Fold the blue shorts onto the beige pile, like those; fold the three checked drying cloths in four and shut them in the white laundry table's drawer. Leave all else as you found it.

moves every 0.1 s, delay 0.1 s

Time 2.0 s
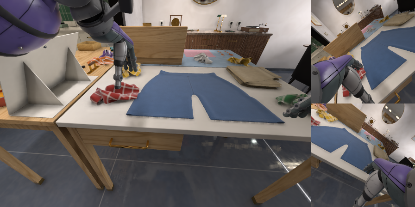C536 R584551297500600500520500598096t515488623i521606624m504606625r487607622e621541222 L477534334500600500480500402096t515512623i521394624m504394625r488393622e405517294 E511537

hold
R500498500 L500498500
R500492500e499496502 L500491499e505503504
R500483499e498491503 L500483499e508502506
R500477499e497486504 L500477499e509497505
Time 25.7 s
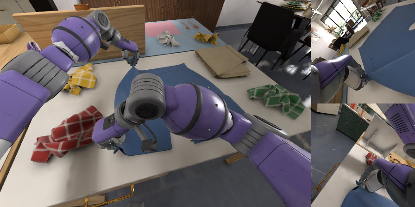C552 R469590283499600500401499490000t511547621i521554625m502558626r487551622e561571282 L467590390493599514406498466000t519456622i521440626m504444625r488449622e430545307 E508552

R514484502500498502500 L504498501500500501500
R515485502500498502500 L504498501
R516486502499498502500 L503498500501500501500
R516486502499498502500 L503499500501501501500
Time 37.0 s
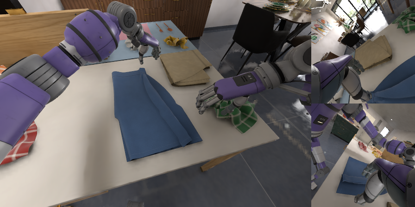C552 R544577305482598500402482501062t515508624i521585626m504586625r487586622e611558249 L490579382488598517417500443062t515492624i521414625m504415625r487414622e429547306 E508552

R494500503500505499500t500498500i500502500m500502500r500502500 L497498497499498500500
R490500505500507499500 L495497495499496500500
R487501506500510498500t500497500i500503500m500503500r500503500 L493497493499495499500t500502500i500498500m500498500r500498500
R484502506500512497500t500497500i500503500 L490497491499494499500t500503500i500497500m500497500r500497500
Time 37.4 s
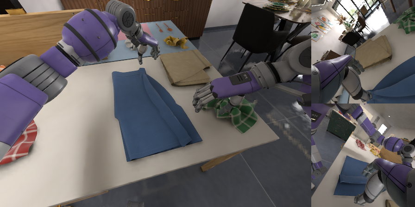C552 R541577307484599501402484509065t515507624i521587626m504587625r487588622e610558250 L489578381488598516420500440062t515492624i521414625m504415625r487414622e428547306 E508552

R483503507500514497500i500503500m500503500r500503500 L488497489499493499500
R482504508500515498500t501497500i500503500m500503500r500503500 L487497487498492499500
R481505508500515498500t501497500i500503500m500503500r500503500 L487498486498491498500t500502500i500498500m500498500r500498500
R482505507500515498500t500496500i500503500m500503500r500503500 L487499485498490498500t500504500i500497500m500496500r500497500
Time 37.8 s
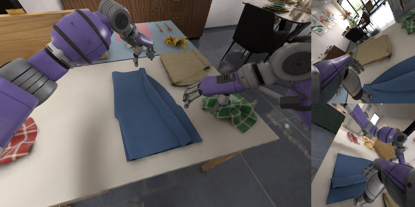C552 R534578310488599504405488528072t515504625i521591626m504591625r487591622e609559252 L484577376488599513427500432068t515494624i521412625m504412625r487411622e422548303 E508552

R483506506499515498500i500503500m500503500r500503500 L486499485498490499500t500502500i500498500m501498500r500498500
R483507506499515498500t500496500i500503500m500504500r500504500 L486499484498490499500t500504500i500496500m501496500r500496500
R483507506499515498500t500497500i500503500 L485499484498490498500t500502500i500498500m500498500r500498500
R483508506499515498500t500496500i500503500m500504500r500503500 L484499483498489498500t500505500i500496500m500496500r500496500e481499489
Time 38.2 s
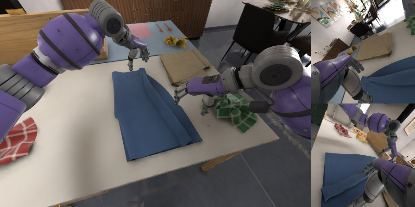C552 R527581313492600504413491548080t515499625i521594626m504595625r487595622e605562256 L478577369489599509437500422075t515498624i521408625m504408625r487407622e415549300 E508552

R483508506499515498500t500497500i500503500r500503500 L484500483498489498500t500502500i500498500m500498500r500498500
R483510505499515498500t500496500i500504500m500504500r500504500 L483501482499489498500t500505500i500496500m500495500r500495500
R484510504499515498500 L483501482499489498500t500502500i500498500m500498500r500498500
R485511504499514498500t500496500i500504500m500504500r500504500 L482501481498488498500t500505500i500495500m500495500r500495500
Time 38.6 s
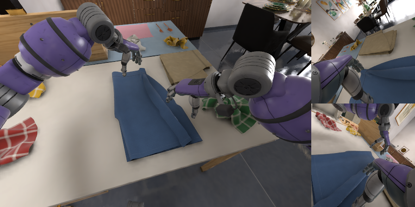C552 R520585315496600503425495566089t515495624i521599626m504599626r487599622e600565261 L472577362491599506450501413083t515503624i521404625m504404625r487403622e407550295 E508552

R485512503499513498500m500503500 L482501481498488498500t500502500i500498500m500498500r501498500
R486514503498513499500t500496499i500504499m500505500r500505500e484509510 L482502480499488499500t500505500i500496500m500495500r501495500
R486516503498513499500 L481503480499488499500t500502500m500497500r500498500
R488520503499513499500t500496499i500503499m500504500r500504500 L482504479499487498500t500504499i500495499m500495500r500495500
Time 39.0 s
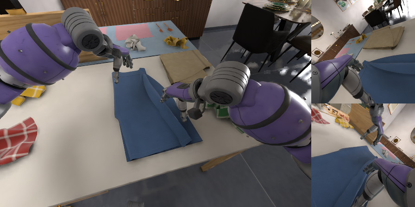C552 R514590316499600501440498580096t515491624i521603625m504603626r487604622e593569265 L464578353493600503466501406093t515507624i521400625m504400625r488399622e400550289 E508552

R489524503499513499500 L483505478499486497500
R493525503500510499500 L488507481499489496500
R498523503500507499500 L493508485498492496500
R501518502 L497507491499495497500
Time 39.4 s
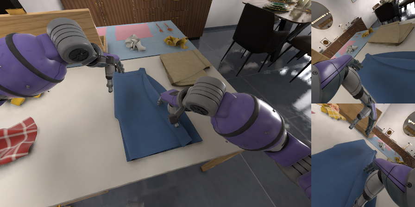C552 R510600318500600500453500588096t515487623i521606624m504606626r487607622e587575266 L458580345498600501483501401096t514510623i521396624m504396625r488395622e393550282 E508552

R502513501500502500500 L499505495499497498500
R501507500 L499503498
R501503500
hold
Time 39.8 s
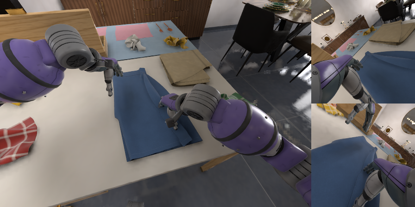C552 R511604318500600500456500590096t515487623i521606624m504606626r487607622e586577263 L458582343500600500487500401096t514510623i521396624m504396625r488395622e392551280 E508552

Rr501500500
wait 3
R501500501
R504500502r500501499
R507500504m500500499
R509501505
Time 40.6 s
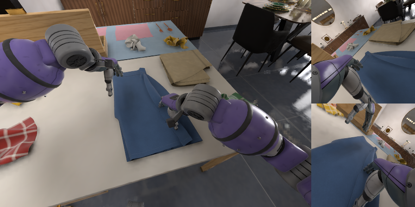C552 R512604319500600500456500590096t515487623i521606624m504606625r488607622e587577263 L458582343500600500487500401096t514510623i521396624m504396625r488395622e392551280 E508552

R512501506
R514501507r500499501
R514500507
R514500507m500500501
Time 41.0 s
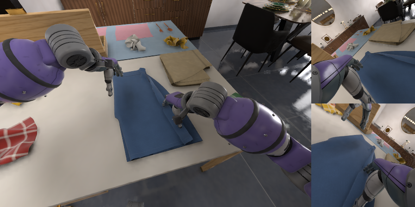C552 R516604321500600500456500590096t515487623i521606624m504606624r488607621e589576262 L458582343500600500487500401096t514510623i521396624m504396625r488395622e392551280 E508552

R514500507
R514501507
R514501507
R513500507
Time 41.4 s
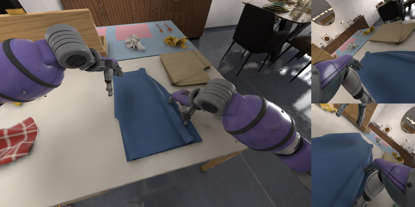C552 R522604324500600500456500590096t515487623i521606624m504607625r488606622e593574260 L458582343500600500487500401096t514510623i521396624m504396625r488395622e392551280 E508552

R513500507
R514500507
R513499507
R513497508e508491499
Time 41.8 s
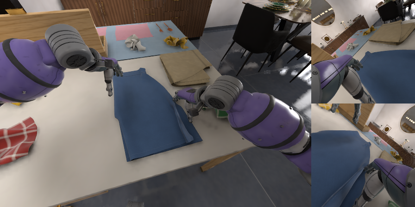C552 R527605327500600500456500590096t515487623i521606624m504606625r488606622e596572259 L458582343500600500487500401096t514510623i521396624m504396625r488395622e392551280 E508552

R512495508
R512493508
R509492507
R505489507
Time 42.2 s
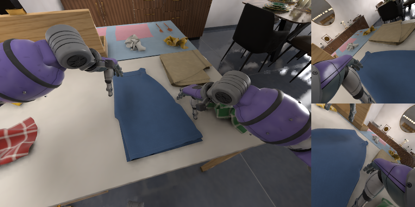C552 R533603330500600500456500590096t515487623i521606624m504606625r488606622e598569259 L458582343500600500487500401096t514510623i521396624m504396625r488395622e392551280 E508552

R501488508
R499487509
R498488508500501500500
R497487508
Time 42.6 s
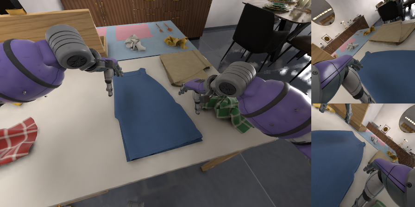C552 R534598333500600500456500590096t515487623i521606624m504606625r488606622e598567262 L458582343500600500487500401096t514510623i521396624m504396625r488395622e392551280 E508552

R496487508500501500500
R496487508500501500500
R497489507500502500500
R497490506
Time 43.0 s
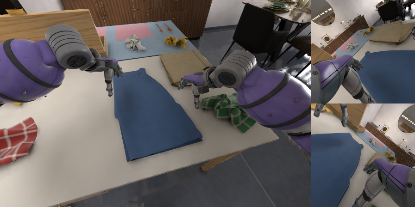C552 R532592337500600500457500591096t515487623i521606624m504606625r488606622e595565266 L458582343500600500487500401096t514510623i521396624m504396625r488395622e392551280 E508552

R497493504
R498495503
hold
hold
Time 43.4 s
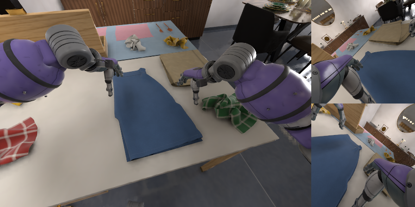C552 R531590338500600500458500591096t515487623i521606624m504606625r488606622e594564268 L458582343500600500487500401096t514510623i521396624m504396625r488395622e392551280 E508552

hold
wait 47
R497500501500501501500 L501501499500498500500
R493500502 L501502498500497500500
R488500503 L502505496500496499500
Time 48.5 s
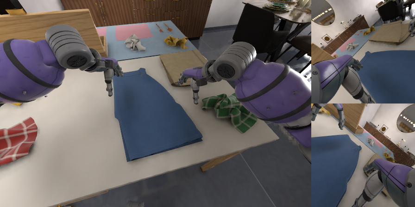C552 R531589339500600500459500591096t515487623i521606624m504606625r488606622e594564268 L458582343500600500488500401096t514510623i521396624m504396625r488395622e392551280 E508552

R485501504499500501500 L503506494500495499500
R482502505499501502500 L503508493500493498500
R480504506499502502500 L504510493500492498500e501503500
R478505506499501502500 L504512493500491499500t501502500i500499500m500498500r500498500
